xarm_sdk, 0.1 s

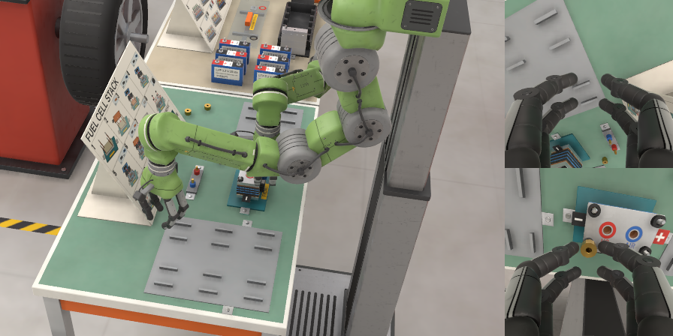R 232 97 93, -1 0 -100, 18 -98 0, 23, tips 18 -19 147, 18 19 147, -18 18 146, -18 -18 146. L 445 295 107, 2 1 -100, 91 -42 2, 28, tips 18 22 147, 18 -22 147, -18 -22 147, -18 22 146. Base. Camera 117 1385 1296, 8 -73 -67, -99 -16 5
right.set_servo_cartesian([232.0, 97.3, 93.2, -180.0, 0.4, 10.3])
right.set_gripper_position(152)
right.move_thumb(18.1, -19.2, 146.6)
right.move_index(18.4, 19.4, 147.0)
right.move_middle(-18.4, 18.3, 146.1)
right.move_ring(-18.4, -18.4, 146.2)
left.set_servo_cartesian([444.7, 295.4, 106.9, 179.1, -1.1, 65.2])
left.set_gripper_position(188)
left.move_thumb(18.4, 22.0, 146.5)
left.move_index(18.4, -21.9, 146.5)
left.move_middle(-18.4, -22.1, 146.7)
left.move_ring(-18.4, 21.9, 146.4)
base.move(0.0, 0.0, 0.0)

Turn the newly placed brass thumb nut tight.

right.set_servo_cartesian([235.4, 88.4, 93.2, -180.0, 0.6, 39.4])
right.set_gripper_position(150)
right.move_thumb(18.1, -18.7, 146.4)
right.move_index(18.4, 19.2, 147.1)
right.move_middle(-18.4, 18.9, 146.0)
right.move_ring(-18.4, -18.9, 146.2)
left.set_servo_cartesian([444.5, 295.4, 107.0, 179.0, -1.2, 65.2])
left.set_gripper_position(189)
left.move_thumb(18.4, 22.1, 147.2)
left.move_index(18.4, -22.2, 146.6)
left.move_middle(-18.4, -22.2, 146.2)
left.move_ring(-18.4, 22.3, 146.5)
base.move(-0.1, 0.0, 0.0)
